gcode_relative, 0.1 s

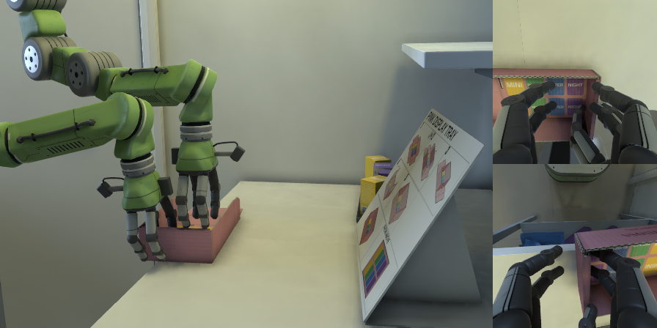R 470 -100 32, 12 12 -99, -1 99 12, 36, tips 19 -26 146, 18 27 147, -18 27 146, -18 -26 146. L 539 -49 78, 2 -4 -100, 5 -100 4, 55, tips 19 33 146, 18 -38 147, -18 -38 147, -18 32 146. Base. Camera 868 -1043 405, -23 95 -21, 97 23 -2

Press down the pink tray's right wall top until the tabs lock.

T1 G91 G1 X0.0 Y0.0 Z0.0 A0.0 B0.0 C0.0 S36.1
T2 G91 G1 X0.0 Y0.0 Z0.0 A0.0 B0.0 C0.0 S52.5
T2 M100 (ring) 0.0 1.0 -0.2
